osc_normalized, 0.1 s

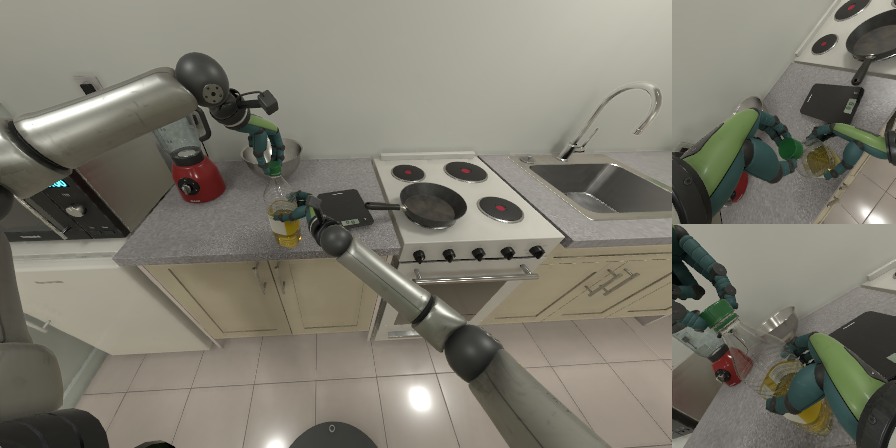R 591 278 142, 11 95 -28, 99 -8 10, 66, tips 14 3 125, 21 85 125, 4 84 125, -13 82 122, -27 83 109. L 587 291 275, 0 0 -100, -99 11 0, 27, tips 15 -26 124, 24 -69 126, 6 -66 125, -10 -40 60, -21 -40 55. Camera 131 19 547, 71 17 -68, 23 -97 0

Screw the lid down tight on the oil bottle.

[0.000, 0.000, 0.000, 0.000, 0.000, 0.000, -0.07, 0.000, 0.000, 0.000, -0.006, 0.006, 0.002, 0.000, 0.000, 0.000, 0.000, 0.000, 0.000, 0.000, 0.000, 0.000, -0.001, 0.001, -0.003, -0.001, -0.003, -0.276, 0.76, 0.000, 0.000, 0.000, 0.000, 0.000, 0.000, 0.000, 0.000, 0.000, 0.000, 0.000, 0.000, 0.000, 0.000, 0.000]
